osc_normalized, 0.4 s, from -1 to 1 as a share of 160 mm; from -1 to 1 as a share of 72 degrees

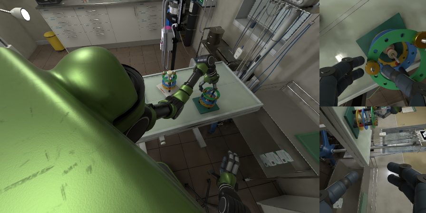R 408 -72 197, 90 40 -17, 16 7 99, 49, tips 0 -34 145, 12 33 146, -12 33 146. L 691 296 169, 0 0 -100, 50 -86 -1, 29, tips 0 24 145, 12 -22 147, -12 -22 146. Base. Head 52 57. Camera 77 56 812, 34 43 -84, 79 -62 0

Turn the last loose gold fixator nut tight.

[0.000, 0.000, 0.000, 0.000, 0.000, 0.000, 0.22, 0.000, 0.000, 0.000, 0.000, 0.000, 0.000, 0.000, 0.000, 0.000, 0.002, -0.004, -0.002, 0.001, -0.003, 0.525, 0.76, 0.000, -0.054, 0.004, 0.000, 0.078, 0.002, 0.000, 0.073, 0.006, 0.000, 0.000, 0.000, 0.000, 0.000]
